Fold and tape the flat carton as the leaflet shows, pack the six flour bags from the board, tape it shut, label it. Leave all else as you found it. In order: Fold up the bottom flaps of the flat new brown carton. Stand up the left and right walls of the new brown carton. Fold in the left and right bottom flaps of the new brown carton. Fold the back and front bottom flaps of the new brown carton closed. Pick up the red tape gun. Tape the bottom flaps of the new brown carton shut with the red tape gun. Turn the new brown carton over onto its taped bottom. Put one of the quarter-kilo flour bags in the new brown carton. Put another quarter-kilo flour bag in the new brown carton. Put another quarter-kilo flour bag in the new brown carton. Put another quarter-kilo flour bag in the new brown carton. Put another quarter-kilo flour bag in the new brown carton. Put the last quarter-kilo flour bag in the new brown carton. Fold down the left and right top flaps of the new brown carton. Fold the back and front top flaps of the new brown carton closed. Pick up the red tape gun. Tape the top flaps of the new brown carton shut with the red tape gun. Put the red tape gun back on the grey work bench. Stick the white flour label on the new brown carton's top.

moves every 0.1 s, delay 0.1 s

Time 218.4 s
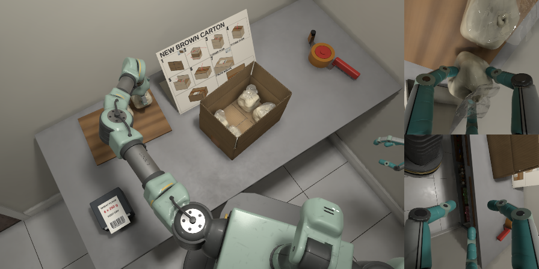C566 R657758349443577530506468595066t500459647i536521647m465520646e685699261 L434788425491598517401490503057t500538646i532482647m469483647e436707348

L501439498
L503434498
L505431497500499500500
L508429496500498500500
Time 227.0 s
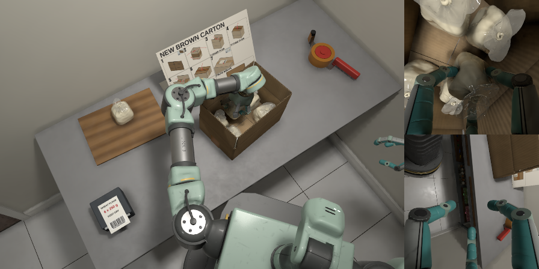C566 R657759349443577530507468594066t500459647i536521647m465520646e685700261 L533785408487598514403490480057t500538646i532482647m469484646e480707366

L498526499
L499519499
L499513498
L499507499
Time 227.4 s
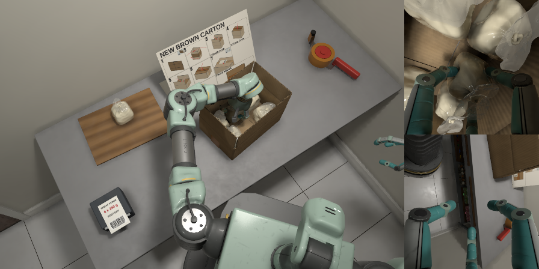C566 R657759349443577530507468594066t500459647i536521647m465520646e685700261 L533793408487598514403490480057t500538646i532482647m469484646e482713366

hold
hold
hold
hold
Lt500493498i487507496m511505497
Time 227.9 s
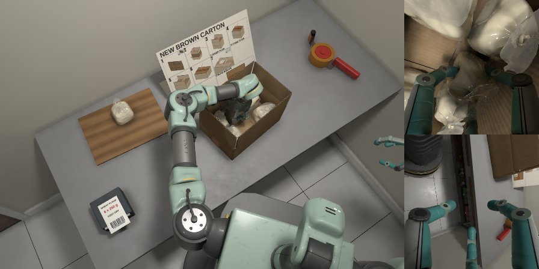C566 R657759349443577530507468594066t500459647i536521647m465520646e685700261 L533795408487598514403490480057t500538646i532482647m469484646e482715366

Lt500498499i494503498m504501499
Lt500504500i503498499m495496500
Lt500506500i505496499m493495500
Lt500505500i503497499m495496499
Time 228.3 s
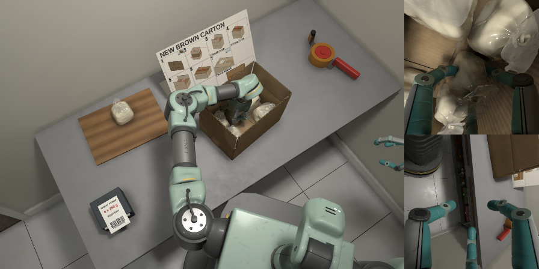C566 R657759349443577530507468594066t500459647i536521647m465520646e685700261 L533795408487598514403490480065t500540646i536481647m465481647e482715366

hold
L498498499t500503500m499499500
L498495499e503495501
L499489498m501500500
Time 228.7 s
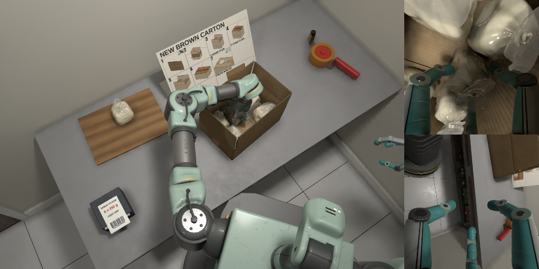C566 R657759349443577530507468594066t500459647i536521647m465520646e685699261 L533795408487598514403490480074t500545646i539478646m461477646e482714366

L499481498
L499472498t500500501
L499463498
L500455497t500499500
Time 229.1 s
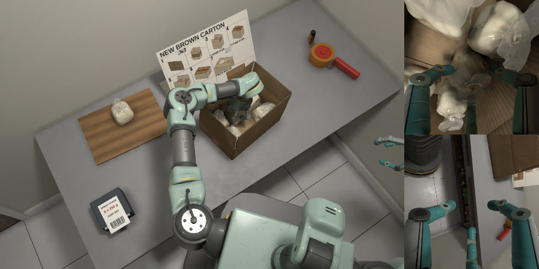C566 R657759349443577530507468594066t500459647i536521647m465520646e685699261 L533790408487598514403490480074t500546647i539478646m461477646e481711366

L500447497t500499500
L501440497
L501434497
L502430497t500503499i502499500m498499500
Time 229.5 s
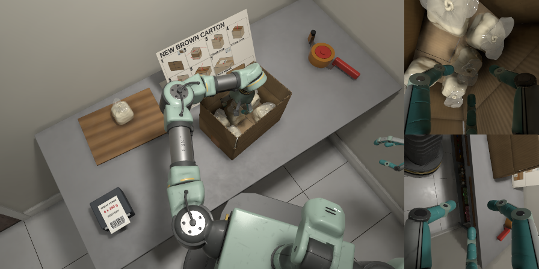C566 R657759349443577530507468594066t500459647i536521647m465520646e685699261 L533776407488598514403491480074t500545647i539478646m461477646e479702367

L501426496
L497429496499503501500t500508500i507496500m493496500
L490435496498507501500t500514500i513492500m487493500
L478448498497514502500t500506500i506496500m493497500
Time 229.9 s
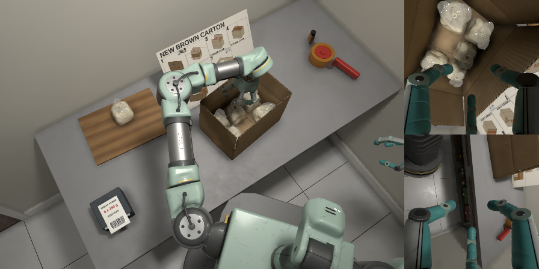C566 R657759349443577530507468594066t500459647i536521647m465520646e685699261 L534754407488598514402491480080t500549646i541476646m459476646e479688366

L466463499496521502500t500509500i509495500m491495500
L454477500495528503500
L446488500493534504500
L441494500493537504500
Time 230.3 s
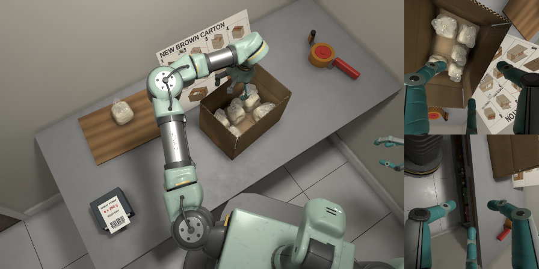C566 R657759349443577530507468594066t500459647i536521647m465520646e685699261 L526741406488598513401488499105t500561647i553470647m448470647e472679363

L439497500493539504500
L438499499493540504500
L438499500493540503500
L437499500493540503500
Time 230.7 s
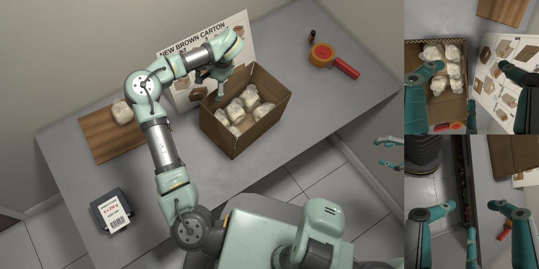C566 R657759349443577530507468594066t500459647i536521647m465520646e685699261 L508740407489599511409485539109t500562647i554469647m446469647e458677358

L438499500493540503500
L437499500493540503500
L438499500493540503500
L438499500493540502500
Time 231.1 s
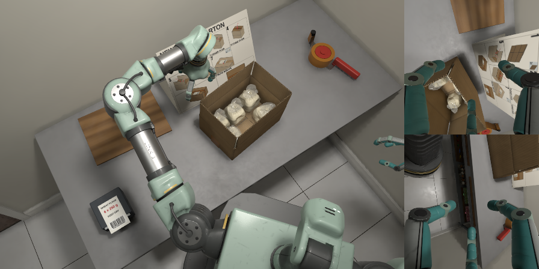C566 R657758349443577530507468594066t500459647i536521647m465520646e685699261 L489740407490599508434487574109t500562647i554469647m446469647e446677351

L438499500493541502500
L439501500493541502500
L439503500494541501500
L440506500494540501500
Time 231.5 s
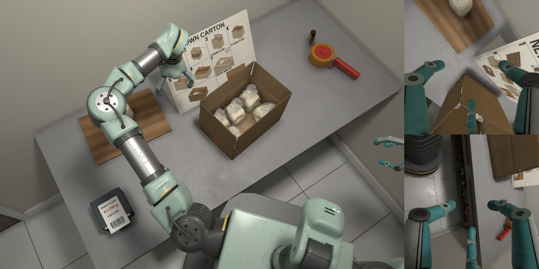C566 R657758349443577530507468594066t500459647i536521647m465520646e685699261 L470740408490599505471493595109t500562647i554469647m446469647e437677345

L441510500494540501500
L442514499494541501500
L442518499494541500500e489515494
L443521499494541500500e490520496
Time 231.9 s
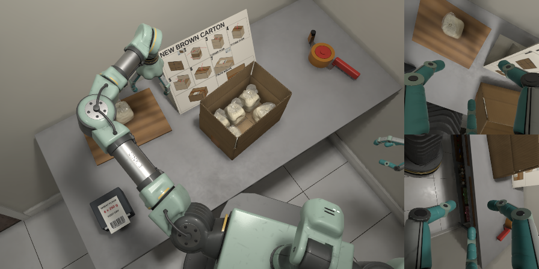C566 R657758349443577530507468594066t500459647i536521647m465520646e685699261 L452743408491600502513499599109t500562647i554469647m446469647e431679341

L443523500494540500500e493522498
L444524500494540500500e497518501
L444524499494541499500
L447523499495539499500
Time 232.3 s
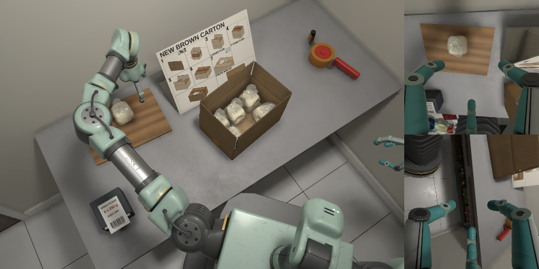C566 R657758349443577530506468594066t500459647i536521647m465520646e685699261 L435750409492600499553505585109t500562647i554469647m446469647e428685339

L451521499495536499500
L460517499496530499500
L470512499497523499500
L480507499499515500500
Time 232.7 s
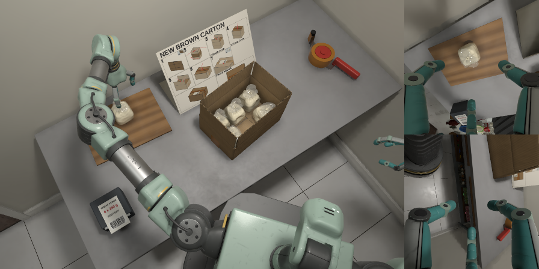C566 R657758349443577530507468594066t500459647i536521647m465520646e685699261 L419757409492600496581508558109t500562647i554469647m446469647e429689341

L489503499500509500500
hold
L499499498
L501499498500500500500
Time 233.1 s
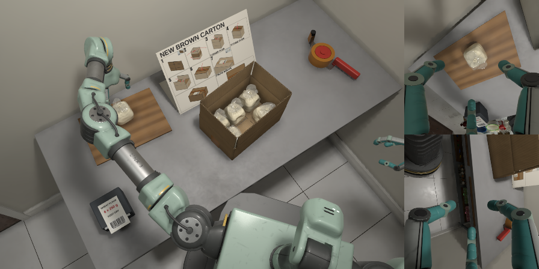C566 R657758349443577530506468595066t500459647i536521647m465520646e685699261 L414759409492600496588509546109t500562647i554469647m446469647e430691342

hold
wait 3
L502498498
hold
hold
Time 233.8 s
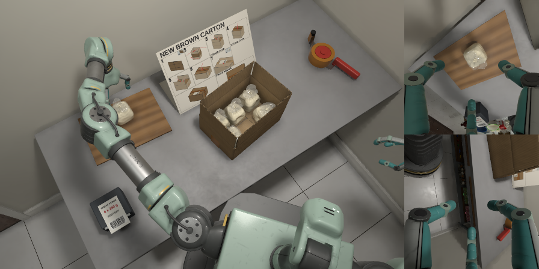C566 R657758349443577530506468594066t500459647i536521647m465520646e685699261 L414760409492600496588509546109t500562647i554469647m446469647e430691342

hold
L501504498500499500500
L501511498500498500500
L501523498500496500500
L501533498500495500500
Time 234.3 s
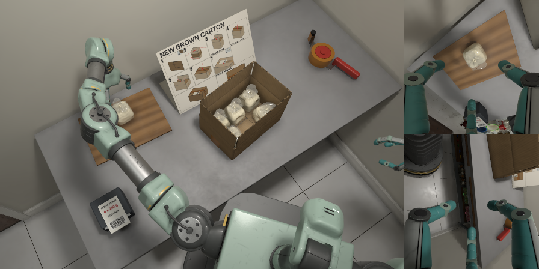C566 R657758349443577530506468594066t500459647i536521647m465520646e685699261 L415761409492600496588509547109t500562647i554469647m446469647e430692342

L500544498500494500500
L500551498500494500500
L500552498501494500500
L500549498
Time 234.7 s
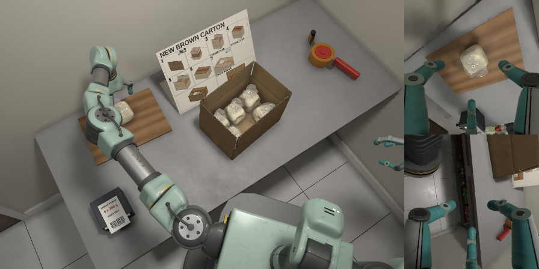C566 R657758349443577530507468594066t500459647i536521647m465520646e685699261 L415773409493600495585509551109t500562647i554469647m446469647e431698344

L501542498501497500500
L501535498
L501528498
L501522499
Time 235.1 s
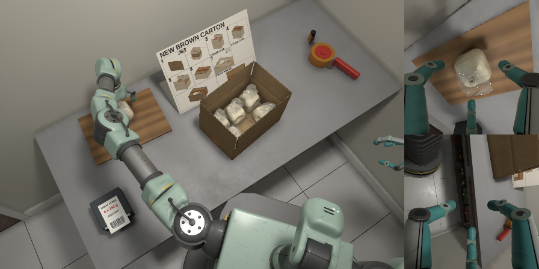C566 R657758349443577530506468595066t500459647i536521647m465520646e685699261 L415787409493600495583509555109t500562647i554469647m446469647e434706346

L500515498
L500510498
hold
hold
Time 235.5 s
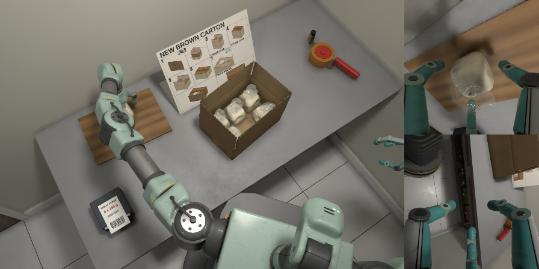C566 R657758349443577530506468595066t500459647i536521647m465520646e685699261 L415794409493600495583509555109t500562647i554469647m446469647e436711347

hold
Lt500492500i496502500m504502500
Lt500484500i490506500m511506500
Lt500487500i490506500
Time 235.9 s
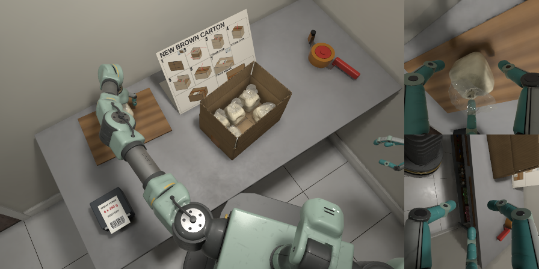C566 R657758349443577530506468594066t500459647i536521647m465520646e685699261 L415794409493600495583508555107t500561647i554469647m447469647e437711348

Lt500494500i490506500m510506500
Lt500499500i490506500m510506500
Lt500499500i489506500m510506500
Lt500493500i489506500m510506500
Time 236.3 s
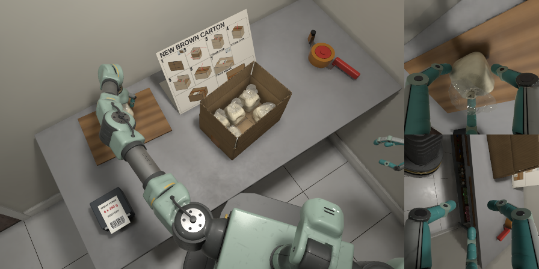C566 R657758349443577530507468594066t500459647i536521647m465520646e685699261 L415795409493600495583509555081t500549647i542476647m458476647e437711348

Lt500488500i489505500m507504500
Lt500488500i500499500m500499500
Lt500498499i498501499m502501499
Lt500496498i492505498m509505498
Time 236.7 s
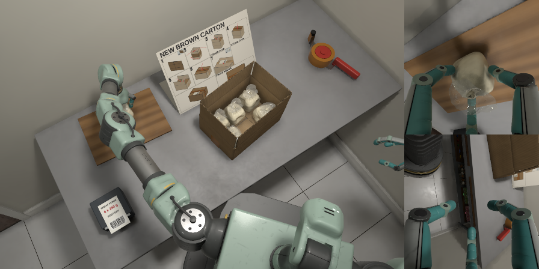C566 R657758349443577530506468594066t500459647i536521647m465520646e685699261 L415794409493600495583508555071t500542647i537478648m461477647e437711348

Lt500493498i486508497m514509497
Lt500490498i485509497m516509497
Li487507497
Lt500491498i488506497m514508497
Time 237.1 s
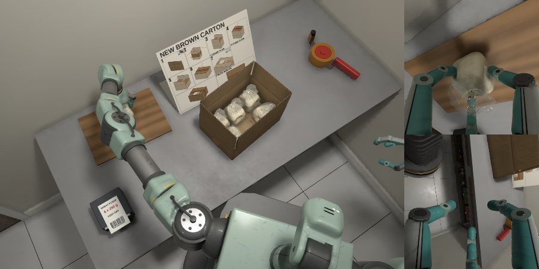C566 R657758349443577530506468595066t500459647i536521647m465520646e685699261 L415795409493600495583509555066t500541646i534481647m463479647e437711348

L501498499t500490499i488506497
Lm513508497
Lt500491498
Lt500491498i487507497m514508497
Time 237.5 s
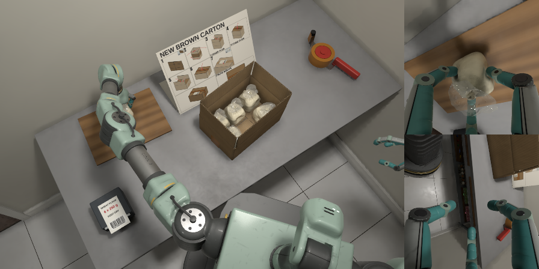C566 R657758349443577530506468594066t500459647i536521647m465520646e685699261 L415795409493600495583509555061t500539647i533482647m465480647e437711348

Lt500491498
Lt500491498i487507496
L501497498
L501496498t500491498m513508496
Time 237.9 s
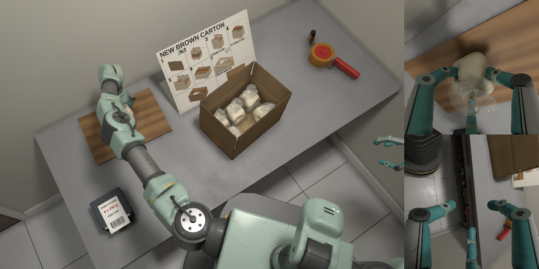C566 R657758349443577530506468594066t500459647i536521647m465520646e685699261 L415795409493600495583509555058t500537646i532483647m467481647e437711348

hold
hold
hold
hold
L501495498
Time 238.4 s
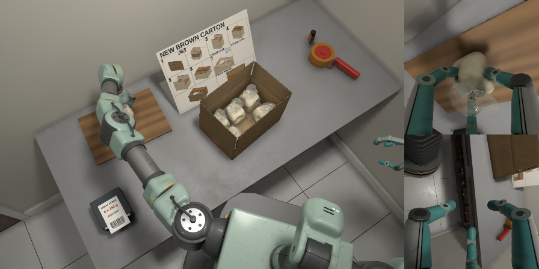C566 R657758349443577530506468595066t500459647i536521647m465520646e685699261 L415794409493600495583509555058t500537646i531483646m467481647e437711348

L501491498
L501484498
L501475498
L501464498
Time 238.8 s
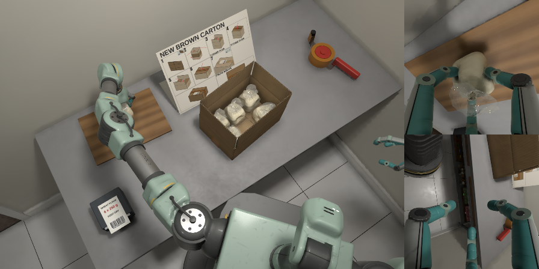C566 R657758349443577530506468595066t500459647i536521647m465520646e685699261 L415792409493600495583509555058t500537646i531483646m467481647e436710347

L500454498
L500446498
L502440498
L506436497500498500500
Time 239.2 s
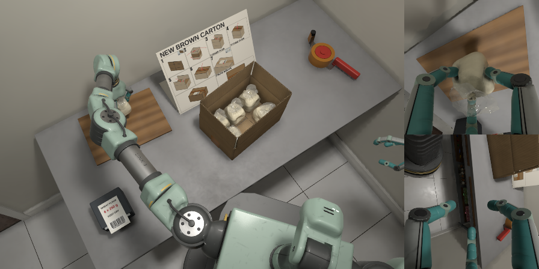C566 R657758349443577530506468595066t500459647i536521647m465520646e685699261 L415779409493600496583508555057t500537646i531483646m467481647e432703345

L512435497500495500500
L523437495500491500500
L534440494500486500500t500491498
L546444493500481500500
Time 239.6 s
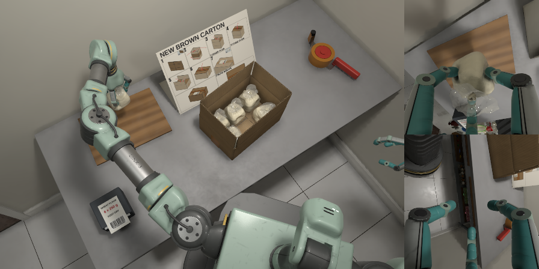C566 R657758349443577530506468594066t500459647i536521647m465520646e685699261 L419760409493600496580508560057t500537646i531483646m467481646e429693342

L553448492500477500500m513507497
L559451492501475499500
L562452492501474499500
L563453492501474499500
